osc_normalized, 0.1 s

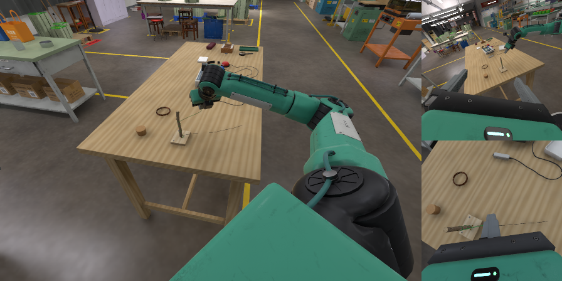R 633 -462 149, 54 -20 -82, -34 -94 0, 0. L 535 105 372, 37 -90 -25, -87 -24 -42, 110. Camera 116 -55 579, 54 -48 -69, -66 -75 0

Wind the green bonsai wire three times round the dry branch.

[0.002, 0.000, -0.003, 0.004, 0.002, 0.001, 0.40, 0.000, 0.000, 0.000, 0.000, 0.000, 0.000, -1.00]
